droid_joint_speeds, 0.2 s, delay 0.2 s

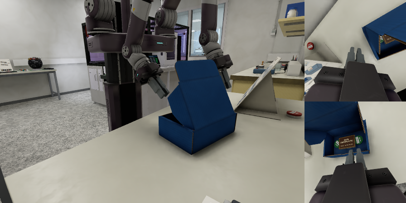R joints -20 29 70 101 6 -66 16, 377 -96 149, 71 16 -69, 6 -98 -17, 11. L joints -4 35 41 100 -2 -26 -35, 474 161 157, 49 -4 -87, -58 -77 -28, 9. Torso joints 845. Base. Camera 809 -464 283, -77 57 -28, 59 80 -2

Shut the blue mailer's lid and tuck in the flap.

[-0.24, -0.38, -0.31, 0.38, -0.04, 0.54, 0.32, 0.91, -0.29, 0.80, -0.71, -0.99, 0.14, 1.35, -1.12, 1.00, 0.000, 0.000, 0.000, 0.00]
